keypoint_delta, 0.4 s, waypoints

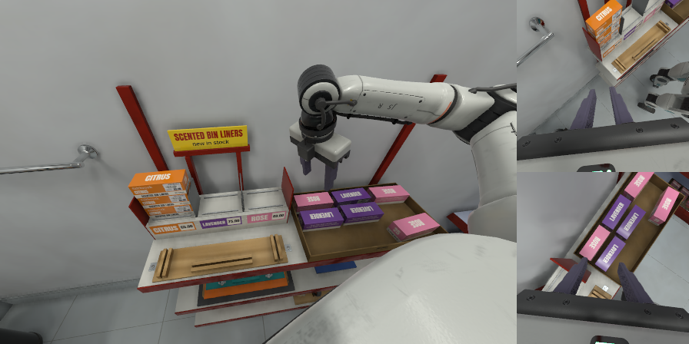R 166 332 354, 26 95 19, 57 1 -82, 67. L -449 212 98, 18 90 38, 90 0 -44, 30. Base. Head -30 41. Camera 566, 0 66 75, 100 0 0

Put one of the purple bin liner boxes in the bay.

R532661515560498479481497449 L500500500 B500500500 E501500
